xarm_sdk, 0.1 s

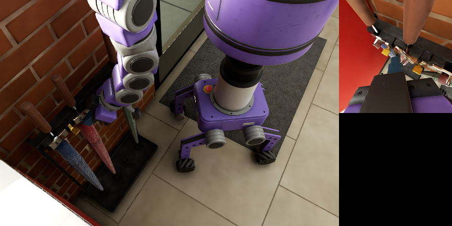R 550 232 682, 67 2 -74, 2 -100 0, 0. Base. Camera 335 637 1370, -4 -51 -86, -100 10 -1
arm.set_servo_cartesian([550.2, 231.8, 682.0, -179.7, -42.1, 0.9])
arm.set_gripper_position(0)
base.move(0.0, 0.0, 0.0)

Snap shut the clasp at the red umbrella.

arm.set_servo_cartesian([550.3, 224.1, 682.0, -179.8, -42.0, 1.0])
base.move(0.0, 0.2, 0.0)
